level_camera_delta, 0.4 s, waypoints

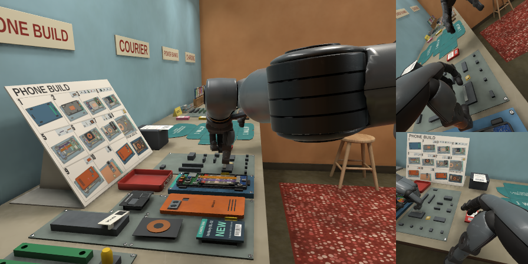R 198 174 941, -18 85 -50, -94 0 33, 96, tips 17 -13 122, 29 106 123, 6 107 125, -18 107 121. L 68 244 751, 1 100 3, -2 3 -100, 26, tips 17 -17 108, 27 -76 109, 6 -43 74, -13 -40 67. Base. Camera 1083, -1 21 98, 100 3 0

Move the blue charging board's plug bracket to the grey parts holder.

R500500499500500500500t500500500i500500500m500500500r500500500 L514502414500500500499t500500500i500501501m500500500r500500500 B499500500
